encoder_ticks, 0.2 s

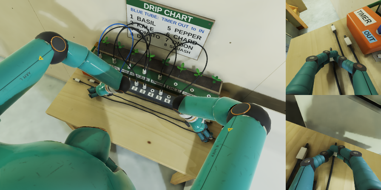R joints 88 37 -123 81 76 -79 -130, 445 -343 742, -2 -71 -71, -92 -27 29, 0, tips 0 -8 143, 12 0 142, -12 14 147. L joints 91 22 -124 75 85 -83 -125, 441 240 742, 0 71 -70, 92 -27 -28, 0, tips 0 8 143, 12 3 141, -12 -14 147. Torso joints 481. Base. Camera 91 -140 1567, 45 15 -88, 38 -92 3
3051,2464,646,2972,2912,1144,564,0,0,-8,143,12,0,142,-12,14,147,3086,2295,638,2903,3012,1107,621,0,0,8,143,12,3,141,-12,-14,147,481,0,0,2048

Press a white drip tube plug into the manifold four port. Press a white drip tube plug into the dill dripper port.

3065,2476,649,2993,2916,1136,566,0,0,10,133,12,-9,138,-12,-7,137,3101,2308,643,2927,3016,1100,625,0,0,-12,132,12,11,136,-12,13,134,481,0,0,2048
